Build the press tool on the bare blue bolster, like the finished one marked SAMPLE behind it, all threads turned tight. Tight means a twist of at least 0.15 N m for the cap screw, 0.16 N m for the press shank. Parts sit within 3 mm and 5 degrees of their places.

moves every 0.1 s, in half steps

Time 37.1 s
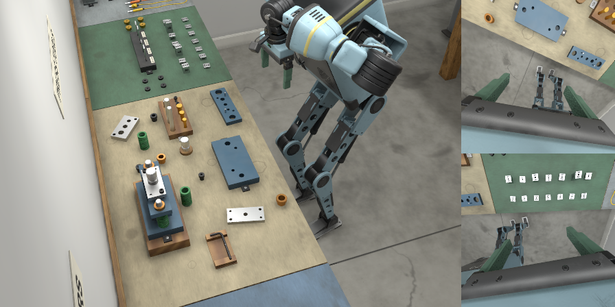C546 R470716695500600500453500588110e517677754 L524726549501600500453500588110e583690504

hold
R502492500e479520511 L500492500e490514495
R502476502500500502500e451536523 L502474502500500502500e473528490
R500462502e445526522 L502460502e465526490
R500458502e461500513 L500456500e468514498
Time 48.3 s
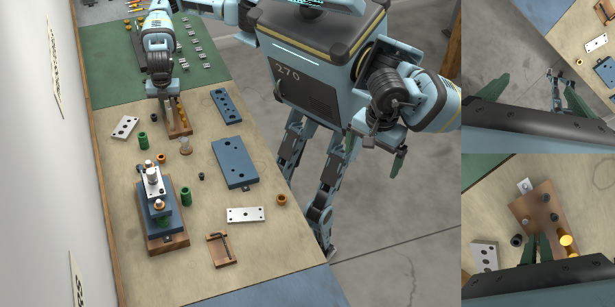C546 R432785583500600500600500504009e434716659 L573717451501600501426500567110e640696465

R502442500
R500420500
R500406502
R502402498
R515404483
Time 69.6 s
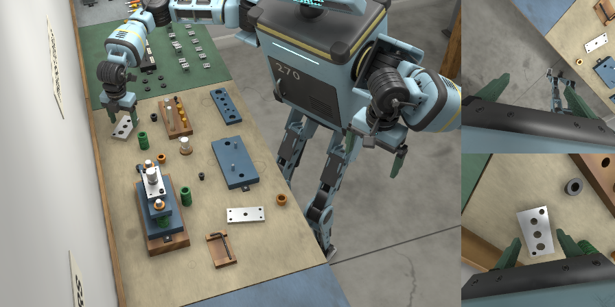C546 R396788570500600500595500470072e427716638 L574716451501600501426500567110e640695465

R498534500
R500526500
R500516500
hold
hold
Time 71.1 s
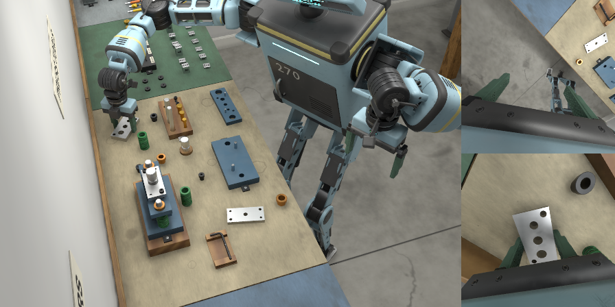C546 R395794570500600500595500470058e427718637 L574716451501600501426500567110e640695465

R500480500e498486500
R504456498
R512420493498494500500
R523396488498484500500
R537398484500462500500
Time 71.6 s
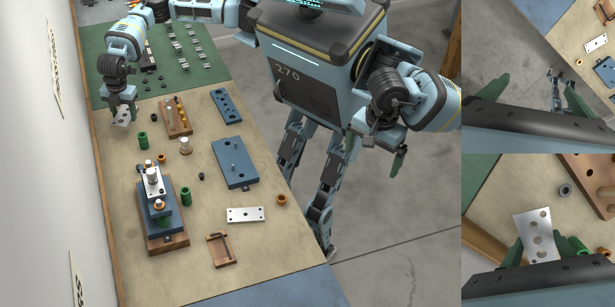C546 R399777568500600500598500479058e427713639 L573716451501600501426500567110e640696465

R547414477500442500500
R554432472500428500500
R562444470500422500500e499478490
R568454467500420500500e499476486
R568462467500420500500
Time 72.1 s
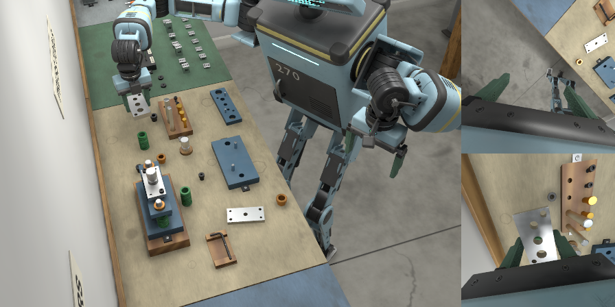C546 R415761561500600500588500547058e427707638 L573716451501600501426500567110e640696465

R568470467502418500500
R568478467500418500500
R570482465500420500500
R572486465500418500500e496490466
R572490465500418500500e497488458
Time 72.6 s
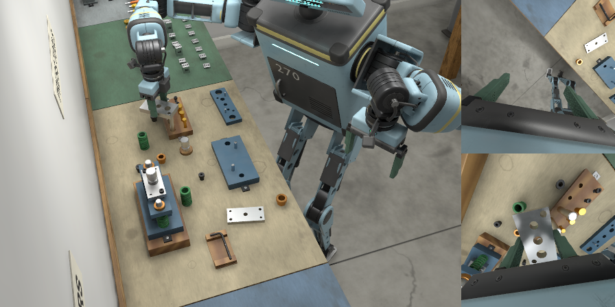C546 R434757552500600500530500595058e426704630 L573717451501600501426500567110e640696465

R572494467500418500500e497494460
R570494465500418500500e499492454
R570502465502418500500e499496450
R572504463500418500500e502496442
R572506465500418500500e502498446
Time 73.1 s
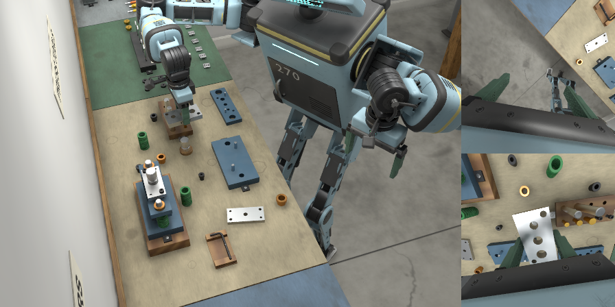C546 R454758543500600500454500589058e426703616 L573717451501600501426500567110e640696465

R572506465500420500500e506498439
R572510465500420500500e508504437
R570514465500418500500e510508437
R570518467500418500500e514508435
R570522467500420500500e518510433
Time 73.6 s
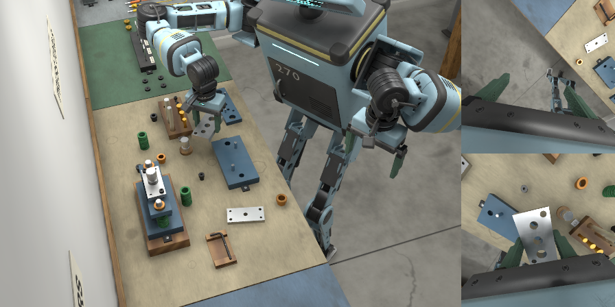C546 R473763534500600500405500531058e429705599 L573717451501600501426500567110e640696465

R568524465500420500500e520514433
R566530468500422500500e524516434
R564538470502428500500e524520438
R550540475500450500500e523522448
R537544482500474500500e518526463
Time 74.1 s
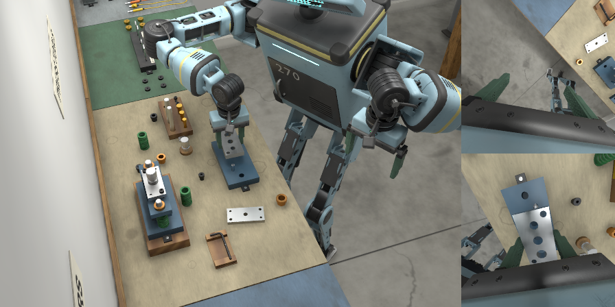C546 R490774526500600500404500472058e435710582 L574717451501600501426500567110e640696465

R519532491e509518481
R508518497e504508494
Re500506500
hold
hold
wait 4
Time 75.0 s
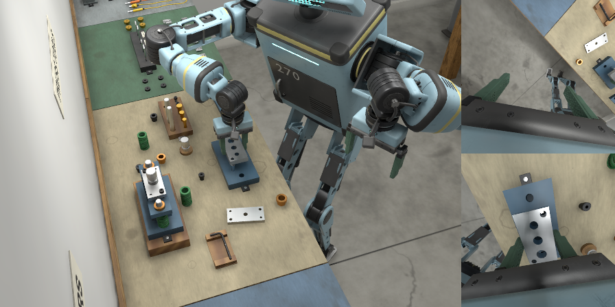C546 R491778525500600500405500470058e437713580 L573717451501600501426500567110e640696465

R500508502500498500500
R500518502
R502518502
R502510500
R500506500
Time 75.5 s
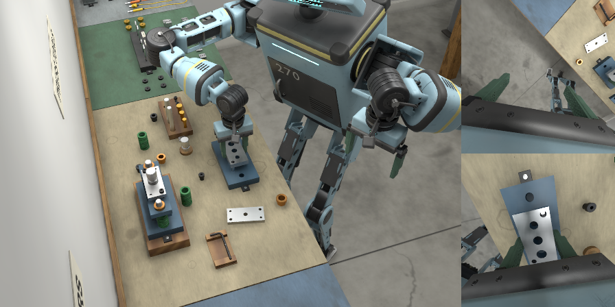C546 R491782526500600500405500469058e437716579 L573717451501600501426500567110e640696465

hold
hold
hold
R500508500
R500522500
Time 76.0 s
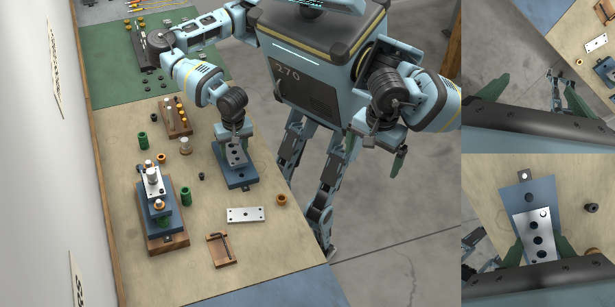C546 R491784526500600500405500469058e437717579 L574716451501600501426500567110e640696465

R500524500
R500518500500500500510
R500510500
hold
hold
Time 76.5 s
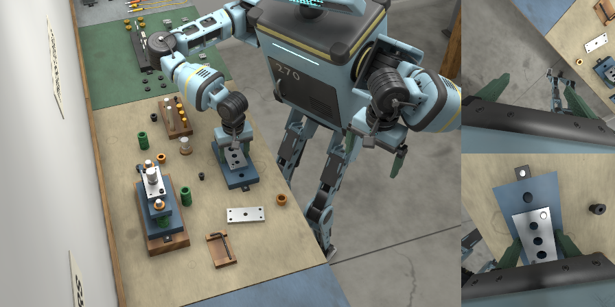C546 R491788526500600500405500469068e437719579 L574717451501600501426500567110e640696465

hold
hold
R500476500
R498454500500504500463
R483446491500520500500
R463452480500540500500e495468508
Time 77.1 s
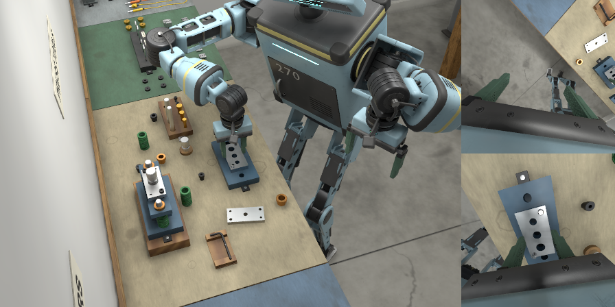C546 R490780525500600500403500475045e437715580 L574717451501600501426500567110e640696465

R442466468500560500500
R429484459500576500500
R425500455500582500500
R427514457500580500500
R438526466498564500500
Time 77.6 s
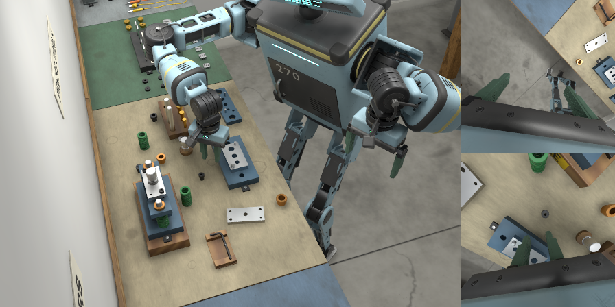C546 R472777514500600500409500542031e436714581 L573716451501600501426500567110e640696465

R452534473498546500500
R473528486500524500500
R492520495
R500510498498500502500
hold
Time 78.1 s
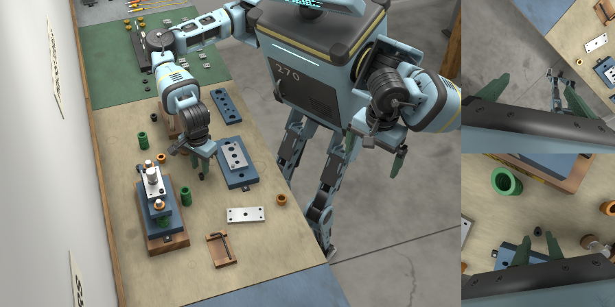C546 R465783510500600500420500561031e436717581 L574717451501600501426500567110e640696465

R502500500500500500500
hold
hold
R500518500
R498536500
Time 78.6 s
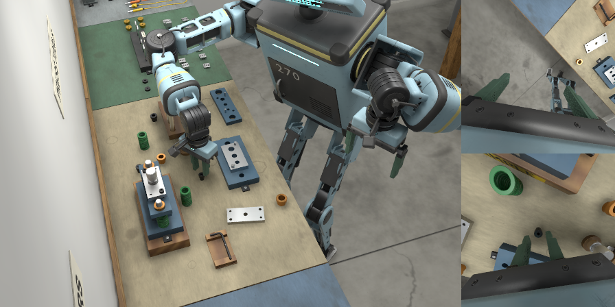C546 R466786510500600500420500561031e436718581 L574717451501600501426500567110e640696465

R498536500
R500524500
hold
hold
R500500500
R498500500500500500469
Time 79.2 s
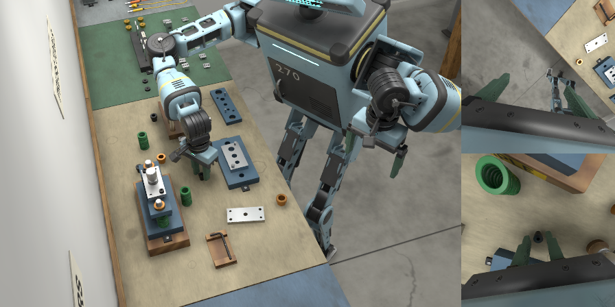C546 R465790510500600500420500561031e437721580 L574716451501600501426500567110e640696465

hold
R500500500
hold
hold
hold
R504480502
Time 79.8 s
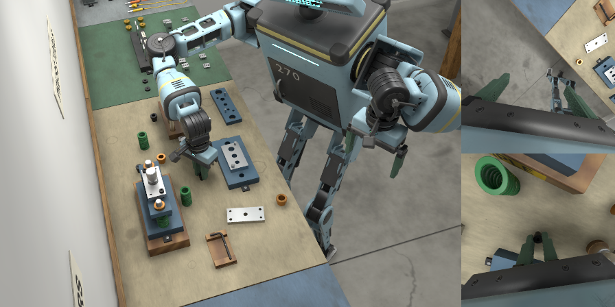C546 R465790510500600500420500561017e436721580 L574717451501600501426500567110e640696465

R512460503e498472500
R539442509
R569436519
R594442526
R602460527
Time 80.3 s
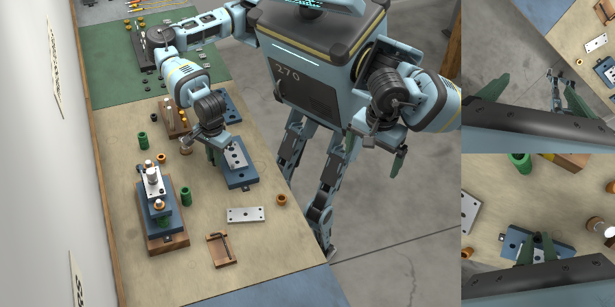C546 R479776514500600499420500561017e437713579 L574716451501600501426500567110e640696465

R590486524
R565508518
R535516510
R512516503500500500500
R502510500
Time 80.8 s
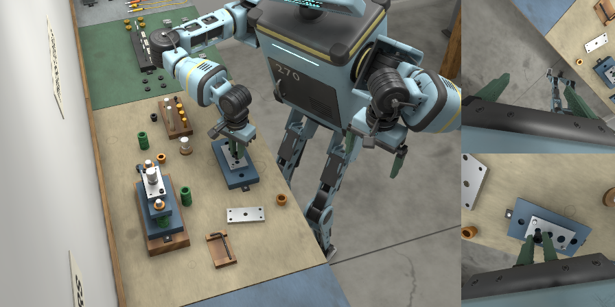C546 R494776518500600500421500561017e440713574 L573717451501600501426500567110e640696465

hold
hold
hold
hold
R498510498
R498518498
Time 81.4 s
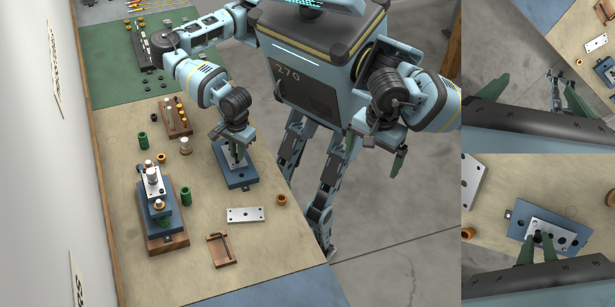C546 R494778518500600500420500561017e441714574 L574716451501600501426500567110e640696465

R498520500
R500518500
R500516500
R500512498
hold
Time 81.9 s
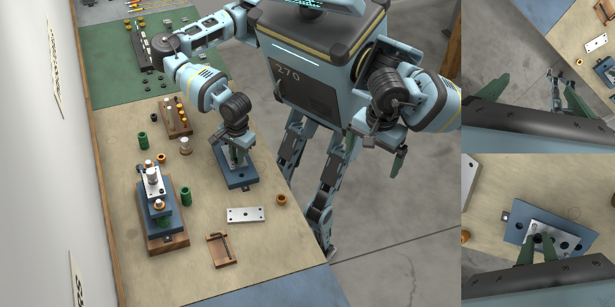C546 R494782518500600500420500561017e441717573 L574716451501600501426500567110e640696465

hold
hold
R500492500
R500486500500508500500
R500490500500544500500
R500496500500584500500e500494500
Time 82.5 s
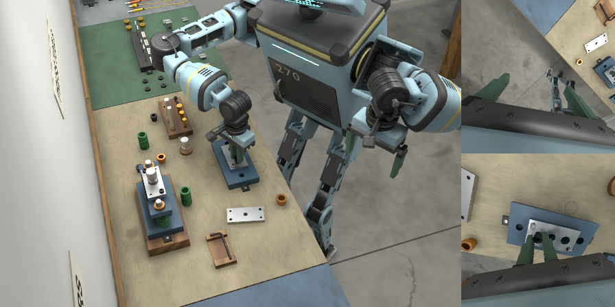C546 R494781518500600500436500577017e441716573 L574716451501600501426500567110e640696465

R500498500498600500500
R500500500498596500500
R500502500500560500500
R500504500500522500500
R500506500
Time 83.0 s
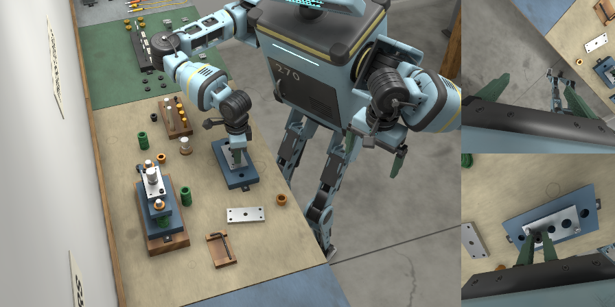C546 R494780518500600500487500599017e441716574 L574716451501600501426500567110e640696465

R500508500
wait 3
R500504500
R500500500
hold
R500500500500500500511
hold
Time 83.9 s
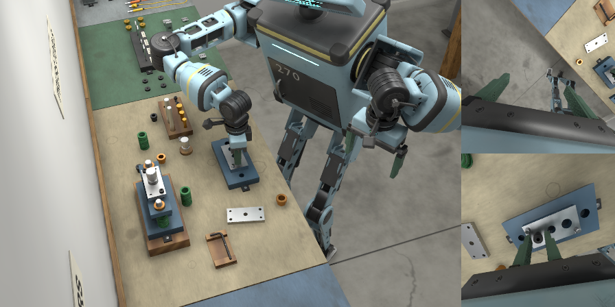C546 R494781518500600500487500599029e441716574 L574716451501600501426500567110e640696465

hold
hold
R500498500
R500488500
R500480500
R500484500
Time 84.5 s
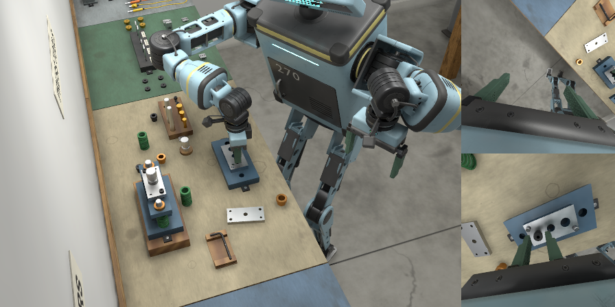C546 R494778518500600500487500599028e441715574 L574716451501600501426500567110e640696465

hold
hold
R500500500500500500472
hold
hold
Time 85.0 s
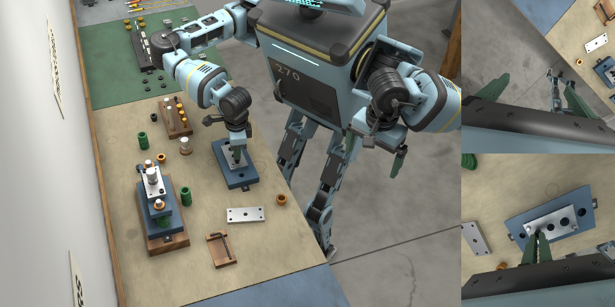C546 R494778518500600500487500599000e440714574 L574716451501600501426500567110e640696465

hold
R500502500
R500510500
R500520500
R500524500
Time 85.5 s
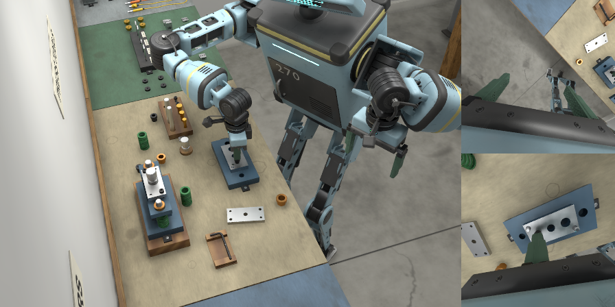C546 R494779518500600499487501599000e441715574 L574716451501600500426500567110e640696465

R498532500
R498538500
R498542500
R498534500
hold
R498532500502500500500
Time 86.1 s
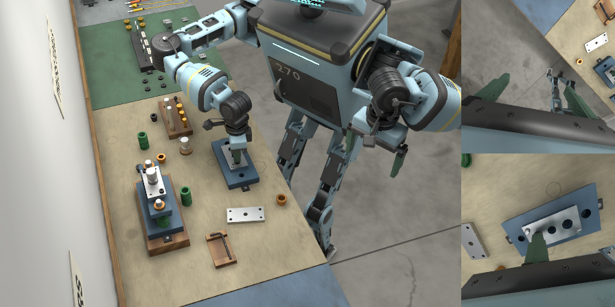C546 R494782518500600499487501599000e441717574 L574717451501600501426500567110e640696465

hold
hold
R498508502
R494486502502500500534
R472460502500506500500
R446442502498512500500
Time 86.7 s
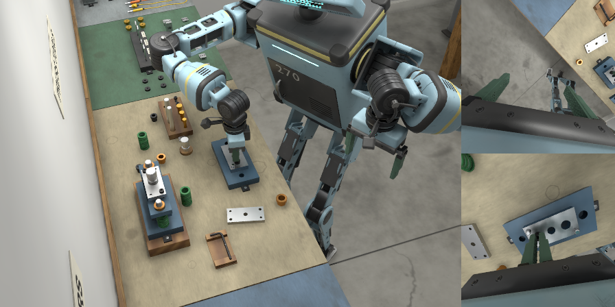C546 R491778518500600500489500599013e439715575 L573717451501600501426500567110e640696465

R416452506500520500500
R392468505500526500500e470476558
R380482506500528500500
R376490506500528500500
R378498506500528500500
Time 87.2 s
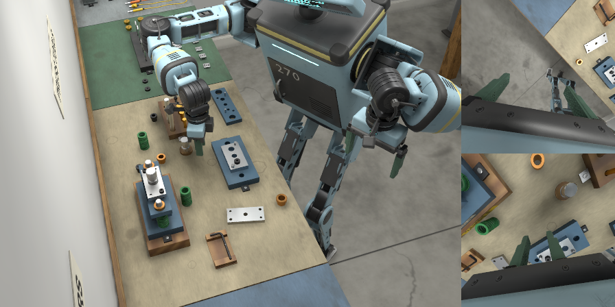C546 R462770519500600500512500599034e432710590 L573716451501600501426500567110e640696465

R378504504500528500500
R378510504500528500500
R380516506500526502500
R382526506500526502500
R388534503500526500500
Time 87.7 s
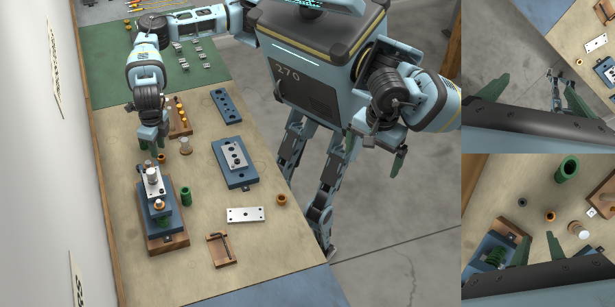C546 R429773520500600500537500593034e429713597 L574716451501600501426500567110e640696465

R410544504500520500500
R438546502500512502500
R470538500
R490524499
hold
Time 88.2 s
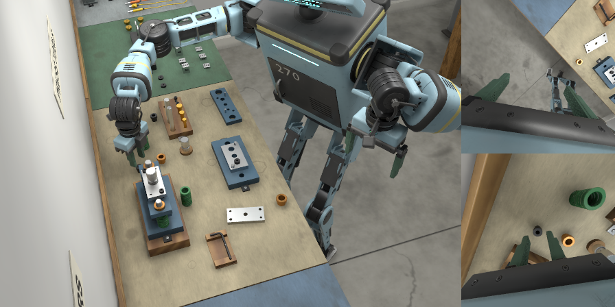C546 R415783520500600501546500589034e430718595 L574716451501600501426500567110e640696465

hold
R502500498
hold
hold
hold
R500520498
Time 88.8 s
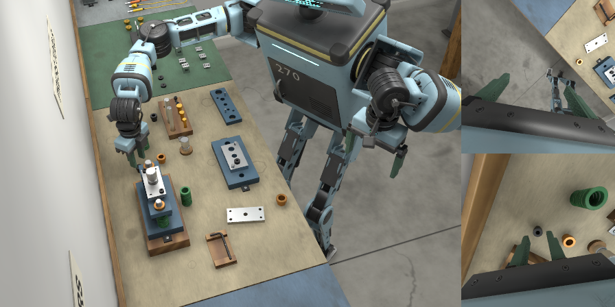C546 R415783520499600500546500589034e430718595 L574716451501600501426500567110e640696465

R500538498498500498500
R500538500
R498524500e502504498
hold
R500502500
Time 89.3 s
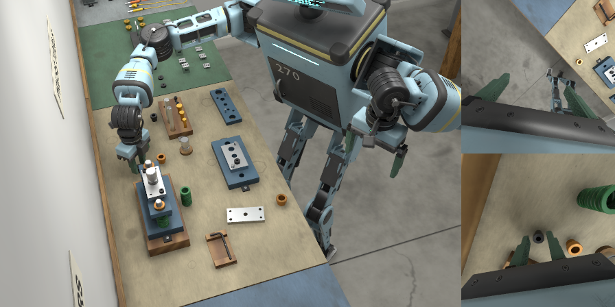C546 R415790520500600500546500589034e430721594 L574716451501600501426500567110e640696465

hold
R500500500500500500466
R500500500
hold
hold
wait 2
